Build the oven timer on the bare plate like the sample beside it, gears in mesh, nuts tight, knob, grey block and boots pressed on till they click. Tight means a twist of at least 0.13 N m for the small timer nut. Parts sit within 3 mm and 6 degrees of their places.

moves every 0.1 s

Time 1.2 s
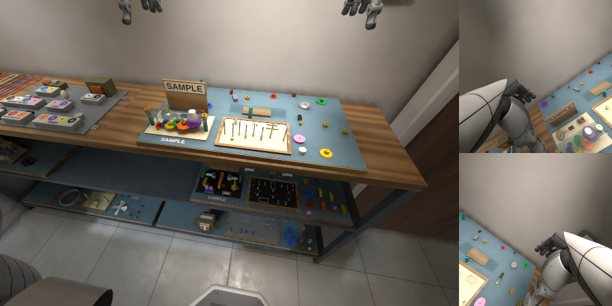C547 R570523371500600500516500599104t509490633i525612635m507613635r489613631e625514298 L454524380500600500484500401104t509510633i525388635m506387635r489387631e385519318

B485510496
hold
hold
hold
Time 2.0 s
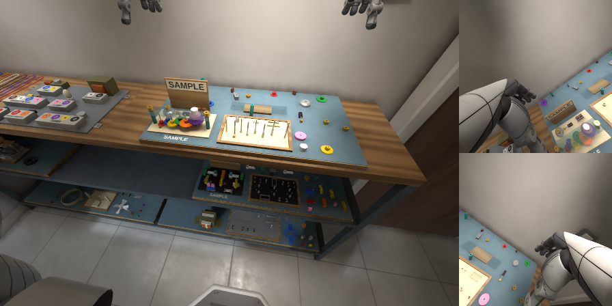C547 R570523371500600500516500599104t509490633i525612635m507613635r489613631e623514296 L454524379500600500484500401104t509510633i525388635m506387635r489387631e383519316

hold
hold
hold
hold
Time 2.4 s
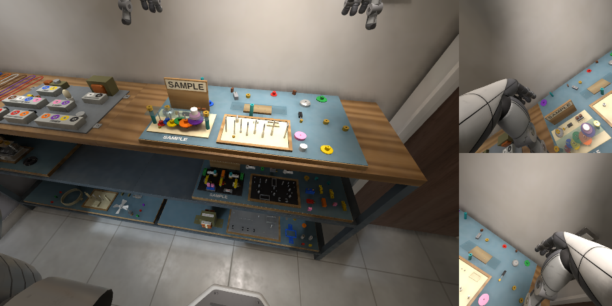C547 R570524371500600500516500599104t509490633i525612635m507613635r489613631e623514296 L454524379500600500484500401104t509510633i525388635m506387635r489387631e383519315

Li499500500m500507500r500502500
Li496500500m499528494r499521500
Li493500500m499554474r499555485
Li493500500m500554451r500562458
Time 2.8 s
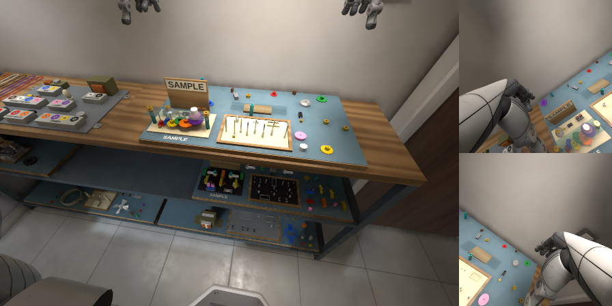C547 R570524371500600500516500599104t509490633i525612635m507613635r489613631e623514296 L454524379500600500484500401083t509510633i519388635m506433619r487429624e383519316

Lr501543444
Lr502515458
Lm501502492
Lm501501494r500500494
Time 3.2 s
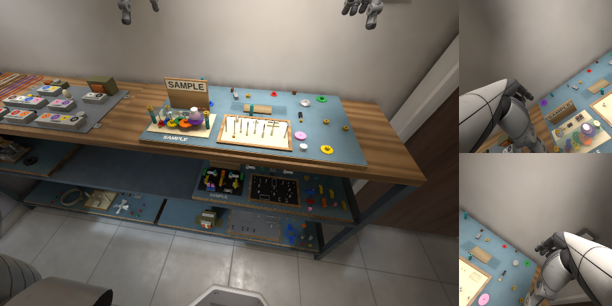C547 R570524371500600500516500599104t509490633i525612635m507613635r489613631e623514296 L454524379500600500484500401074t509510633i517388634m507453584r489457573e383519316

hold
Rm500499500
Ri498500500m499487501r500493501
Ri495500500m498454486r499465497
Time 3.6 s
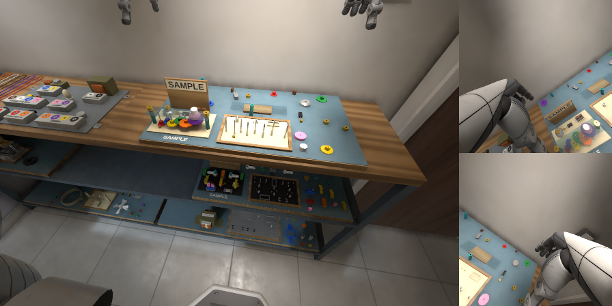C547 R570524371500600500516500599102t509490633i524612635m506604636r489608632e623514296 L454524379500600500484500401073t509510633i517388634m507453580r489457571e383519316

Ri493500499m499443464r500435471
Ri494500499m501454452r501444448
Rm501480464r503471447
Rr501494473
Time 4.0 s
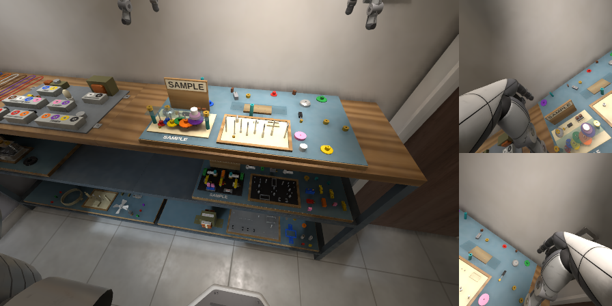C547 R570524371500600500516500599073t509490633i517612634m506547586r489544578e623514296 L454524379500600500484500401073t509510633i517388634m507453580r489457571e383519316

Rm501498493
Rm501500495r500500496
hold
R499500498500500501500
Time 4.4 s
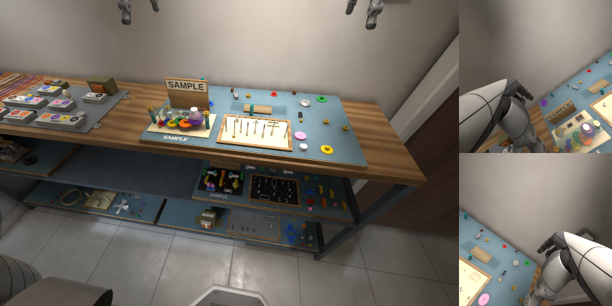C547 R570524371500600500516500599073t509490633i517612634m507547580r489543572e623514296 L454524379500600500484500401073t509510633i517388634m507453580r489457571e383519316

R496501498500500503500
R492502497499499506500
R487504496499499510500e502506501
R482505494498499514500e504508500
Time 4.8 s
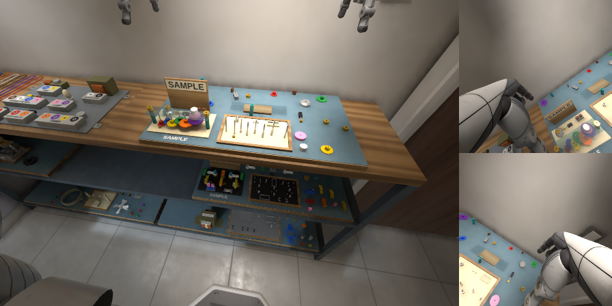C547 R566525370492600499515503599073t509490633i517612634m507547580r489543572e624516296 L454524379500600500484500401073t509510633i517388634m507453580r489457571e383519316

R477504492497499518500e504511501
R473503489495499523500e505514501
R469501487493499527500e507517500
R467496484491500531500e507518500
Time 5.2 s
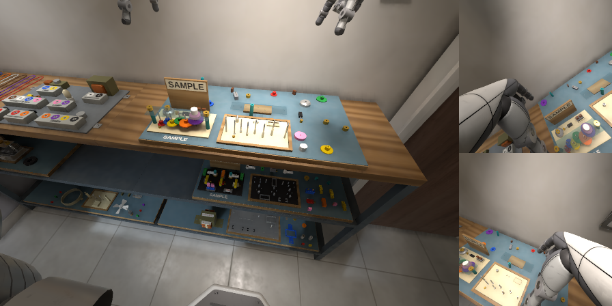C547 R551526365457590490510516598073t509490633i517612634m507547580r489543572e626521296 L454524379500600500484500401073t509510633i517388634m507453580r489457571e383519316

R467490481488501535500e508519499
R469482480484503539500e509522498
R472474479480504542500e509523498
R479466481476505544500e510524496
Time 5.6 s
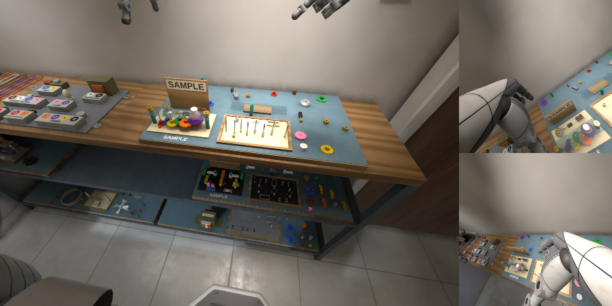C547 R536516357416549476499542591073t509490633i517612634m507547580r489543572e630528294 L454524379500600500484500401073t509510633i517388634m507453580r489457571e383519316

R488458484471506546500e510528496
R500453490466506548500e510529495
R513450498462506549500e511530493
R527450508457506550500e511530491
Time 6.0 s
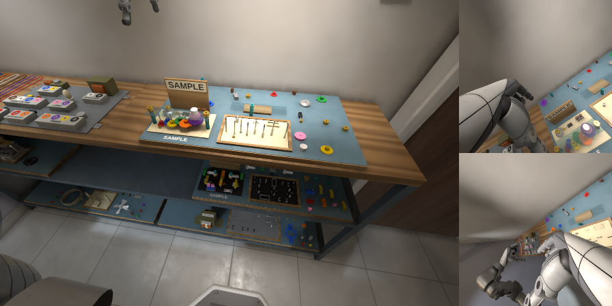C547 R537493355406473481467571562073t509490633i517612634m507547580r489543572e635539291 L454524379500600500484500401073t509510633i517388634m507453580r489457571e383519316

R540455518452505551500e510530490
R550464530447504551500e510529490
R550475542441503552500e507523492
R534490550436501550500e501515500
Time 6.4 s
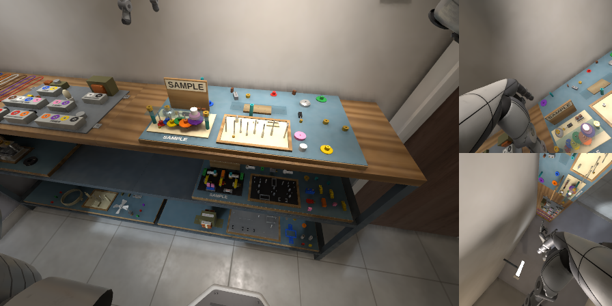C547 R558477371449421534418557509073t509490633i517612634m507547580r489543572e639548286 L454524379500600500484500401073t509510633i517388634m507453580r489457571e383519316

R507504551436499545500
R484515546439499539500
R472525538441500535500
R468535530442501533500
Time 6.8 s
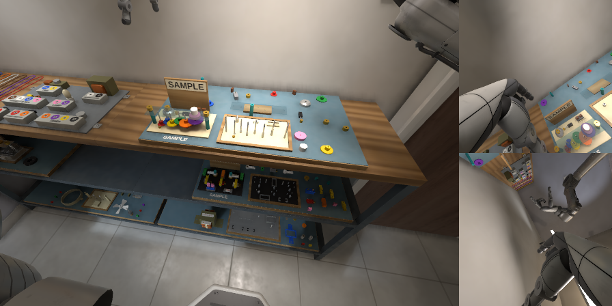C547 R554487393485461591402497482073t509490633i517612634m507547580r489543572e636546291 L454524379500600500484500401073t509510633i517388634m507453580r489457571e383519316

R468544521444503531500e486482515
R470551513446507530500e486482514
R476554506449511528500e486483513
R487556500452515527500e490483508
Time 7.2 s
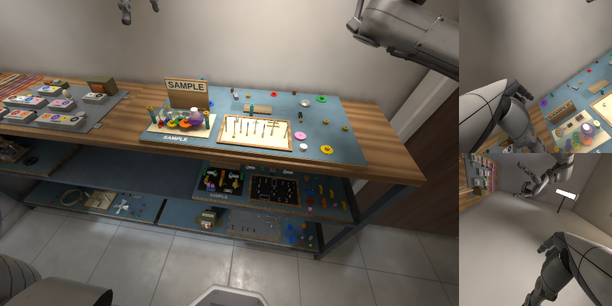C547 R543511399497531595413452514073t509490633i517612634m507547580r489543572e630540297 L454524379500600500484500401073t509510633i517388634m507453580r489457571e383519316

R501556496455519525500e494486504
R515555492457522523500e497489501
R525553488460524521500e501494498
R530551484463526518500e503495496
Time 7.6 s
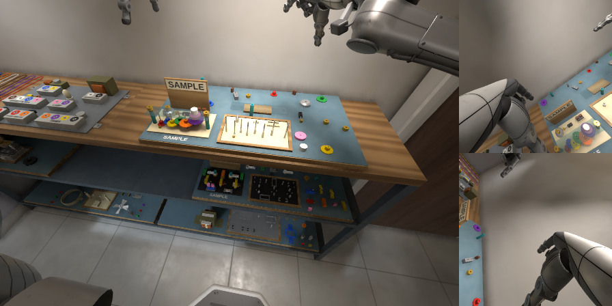C547 R550537394504581559445452568073t509490633i517612634m507547580r489543572e630536297 L454524379500600500484500401073t509510633i517388634m507453580r489457571e383519316

R530546481467525515500
R527540478471524511500
R524534476475522508500
R520528476478519506500
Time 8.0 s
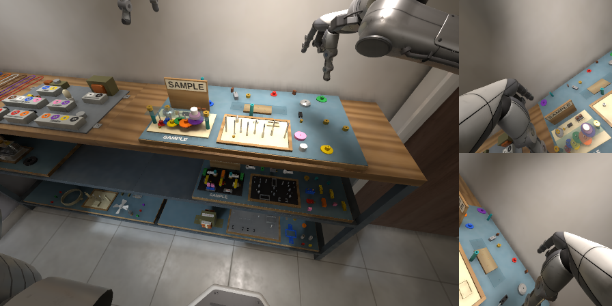C547 R561555384502598521479479596073t509490633i517612634m507547580r489543572e632535294 L454524379500600500484500401073t509510633i517388634m507453580r489457571e383519316

R517522478482516505500
R513517481486513503500
R509512485489510501500
R506507490493506500500
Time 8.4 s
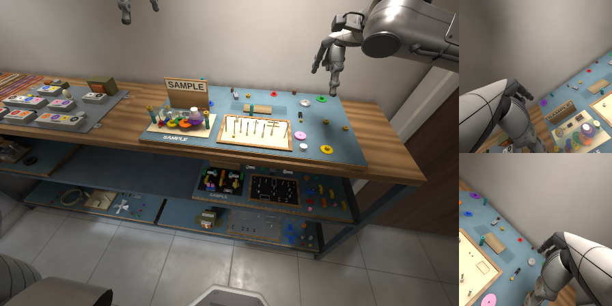C547 R566562376500600502497498600073t509490633i517612634m507547580r489543572e633534292 L454524379500600500484500401073t509510633i517388634m507453580r489457571e383519316

R503502495496503500500
hold
R500499499
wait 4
R501498498
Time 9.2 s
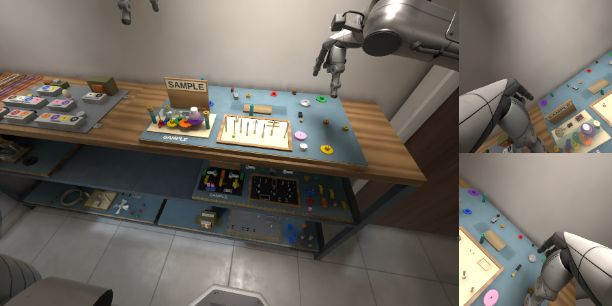C547 R567563375500600500499500600073t509490633i517612634m507547580r489543572e633534292 L454524379500600500484500401073t509510633i517388634m507453580r489457571e383519316

hold
hold
hold
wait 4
R501502503t501504501i500493502 L504504502500503500500t501496501i500507502
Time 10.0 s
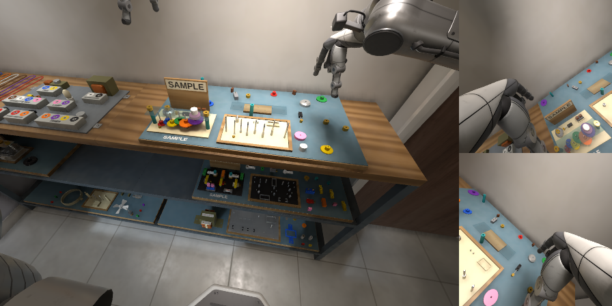C547 R567562375500600500499500600073t509490633i517612634m507547580r489543572e633534292 L454524379500600500484500401073t509510633i517388634m507453580r489457571e383519316

R503504508t501507501i500489502 L509510506500506500500t501493501i500510502
R506507513t502510500i500487501 L513515511500508500500t502491501i500512501
R507509516t502510500i500489500 L516518514500510500500t502490500i500511500
R508510519t502510500i500490500 L517520515500512500500t502491500i500509500
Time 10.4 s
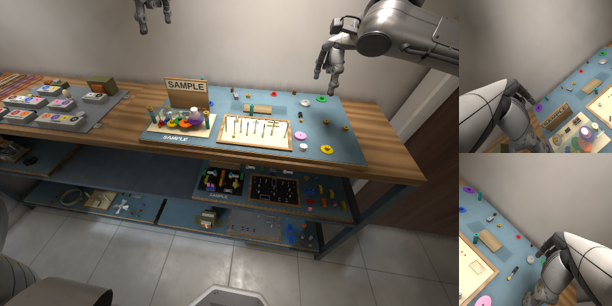C547 R569566381500600499499501600053t511502634i517596636m507547580r489543572e632536294 L460531385500600499471499404053t511498634i517403636m507453580r489457571e385522319

R509511521t502510500i500490500 L517521514501512500500t502491500i500509500
R509511522t502510500i500491500 L517521514501512500500t502491500i500510500
R509511521t502510500i500496500 L518520515500512499500t502490500i500510500
R509512522t501504500i500497500 L518521515500512499500t502490500i500510500
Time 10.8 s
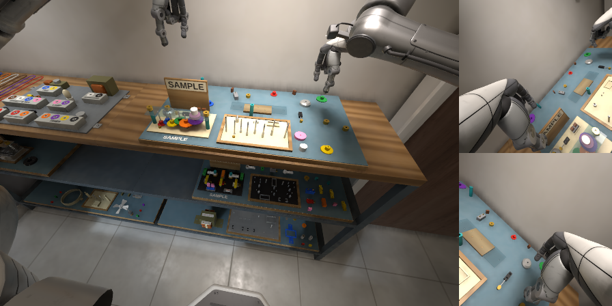C547 R573571391500600499499501600036t513514634i517587636m507547580r489543572e629539297 L467540392500600499454499411036t512486634i517416636m507453580r489457571e389528324

R509513522t500503500 L518521515501512500500t502491500i500510500
R509513522t500499500 L518521515501512500500t501492500
R509513520t500504500i500494499m500500499r500500498 L518521515500512500500t501492500i499506500
R508515519t500499500i499500500m499500500r500500499 L518521514500512499500t501492500i499505499
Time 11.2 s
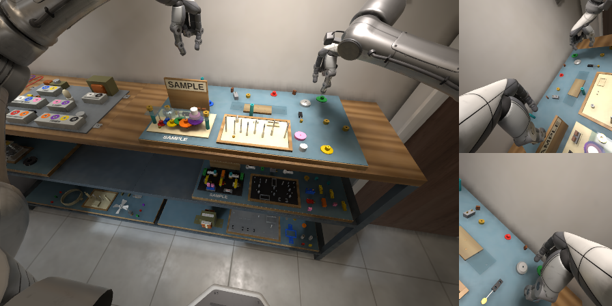C547 R577577401500600499499501600032t513516634i517582635m507547580r489543571e626543301 L475549398499600499439499421021t514476634i516425636m507453580r489457571e395534329

R507517518t500501500i500499500 L518521514500512499500t500499500i500506499
R506519516i500503500m500500501r500500501 L517520515501512500500t500495499i501509498m500500498r500499498
R505520513 L517520515501512500500t500499500i500501500m499500500r501500500
R504519508 L518521515501512500500t500498500i500499500
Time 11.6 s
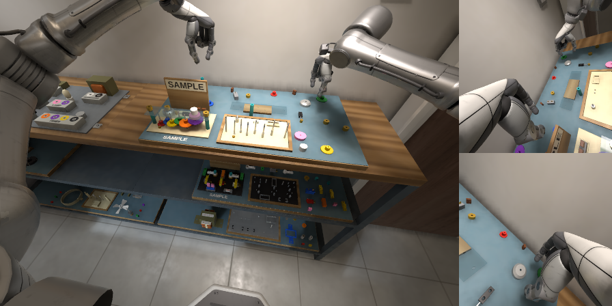C547 R579586407500600499499501600034t513516634i517585635m507547581r489543571e622548304 L482559405500600499426499433014t515472634i517431635m507454580r489457570e402540333

R503517504 L518521515500512500500t500494499i500503499m500500499r500500499
R501514501 L518520514500512499500t500499500i499498500m500499500r500500501
R500510499 L517520514501512499500t500497500i500502500r499500500
R500504499 L517521515501512500500t500502501i500496501m500500501r500500501
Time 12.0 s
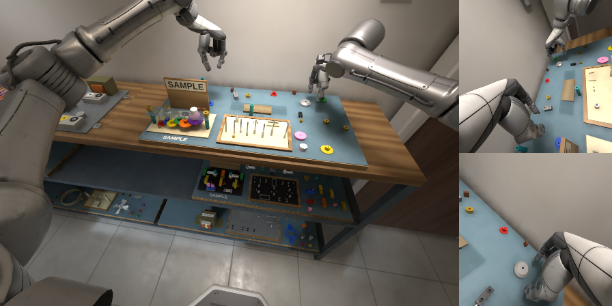C547 R580591408500600500499500600034t513516634i516585635m507547581r489543571e622551304 L490568412500600499415500448012t515469634i517431635m507453580r489457571e411545338

R500501499 L517520515501512500500
L518520515501512500500
L518521515501512500500
L518521514500512500500
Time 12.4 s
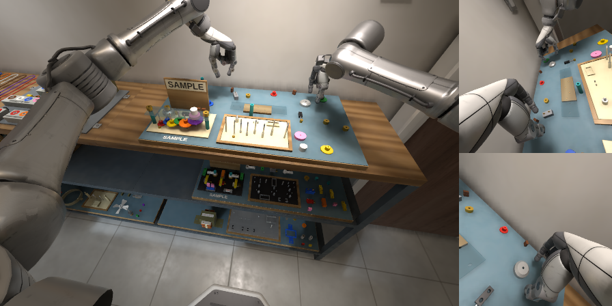C547 R580592408500600500499500600034t513516634i516585635m507547581r489543571e622552304 L497577419500600499407500464014t515471634i517428635m507453580r489457571e424548342

L517521515500512500500
L516520514501511500500
L514519511501509500500
L509516507501507500500
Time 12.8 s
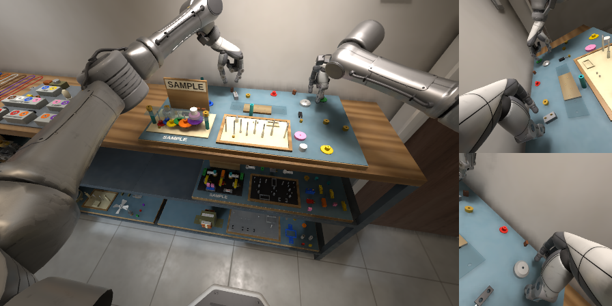C547 R580592408500600500499500600034t513516634i516585635m507547581r489543571e622552304 L503585425500600499403500477014t515471634i517428635m507453580r489457571e441549344

L505512503501504500500
L502506500
hold
L499499498
hold
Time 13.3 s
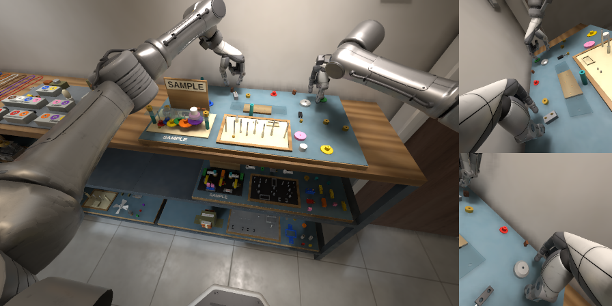C547 R580592408500600500499500600034t513516634i516585635m507547581r489543571e622552304 L505589426500600500402500481014t515471634i517428635m507453580r489457571e446549345

L499499497
hold
hold
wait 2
L499499496
